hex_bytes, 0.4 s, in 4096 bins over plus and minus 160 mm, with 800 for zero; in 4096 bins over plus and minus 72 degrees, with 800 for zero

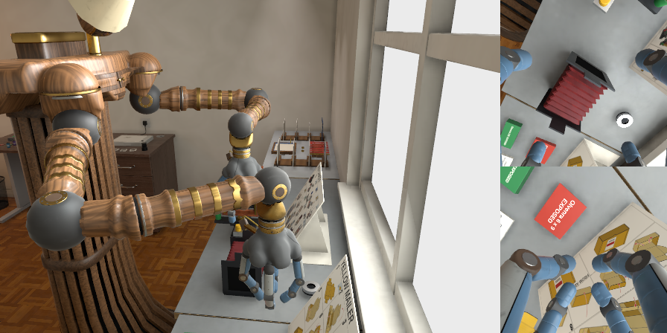R 40 596 740, 0 100 0, 99 0 -15, 36, tips 0 -28 179, 28 0 179, 0 28 179, -28 0 179. L -37 566 1168, -1 100 1, 34 -1 94, 170, tips 0 95 179, 94 0 179, 0 -95 179, -95 0 179. Base. Camera 835, -1 34 94, 100 2 0

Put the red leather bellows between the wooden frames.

800800800800800800D0780080080080080080080080080080080080073B6428DE8017FA75D207800800800800800800800800800800800800800800800
